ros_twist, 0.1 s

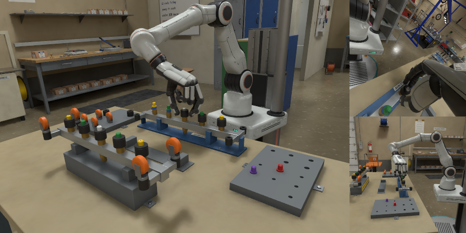R 524 120 109, 1 4 -100, -63 78 3, 36, tips 21 38 177, 34 95 178, 9 96 178, -14 57 94, -31 56 84. Base. Camera 1085 815 402, -56 -76 -33, -79 61 -5

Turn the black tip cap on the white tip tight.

twist: {linear: {x: 0.010, y: -0.011, z: 0.002}, angular: {x: -0.16, y: 0.04, z: -0.12}}
gripper: {position: 0.028}
thumb: {thumb_x: 0.000, thumb_y: 0.029, thumb_z: 0.000}
index: {index_x: 0.000, index_y: -0.030, index_z: 0.000}
middle: {middle_x: 0.000, middle_y: -0.029, middle_z: 0.000}
ring: {ring_x: 0.000, ring_y: 0.000, ring_z: 0.000}
little: {little_x: 0.000, little_y: 0.000, little_z: 0.000}
cmd_vel: {linear: {x: 0.000, y: 0.000}, angular: {z: 0.00}}
